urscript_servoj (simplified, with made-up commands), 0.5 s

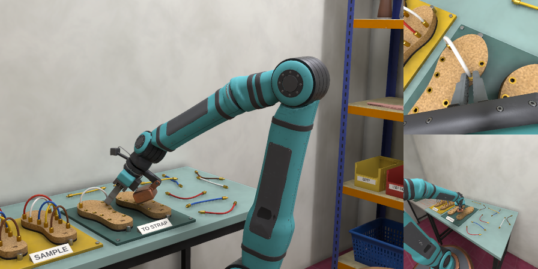R joints -17 -17 138 37 30 124, 507 203 54, 43 44 -79, 71 -70 -1, 10. Camera -980 1003 627, 77 -61 -21, -62 -79 1
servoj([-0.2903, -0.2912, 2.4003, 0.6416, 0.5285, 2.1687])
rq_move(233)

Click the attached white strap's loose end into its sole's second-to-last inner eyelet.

servoj([-0.2956, -0.2731, 2.4075, 0.6368, 0.5175, 2.1697])
rq_move(254)
